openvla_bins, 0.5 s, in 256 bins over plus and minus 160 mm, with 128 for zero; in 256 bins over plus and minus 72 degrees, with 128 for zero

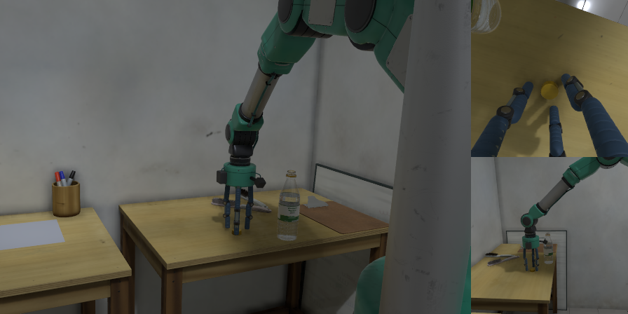R 5 217 1370, -4 98 18, -6 18 -98, 56. Camera 485, 5 -98 -18

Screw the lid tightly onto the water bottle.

128 133 129 128 128 128 111
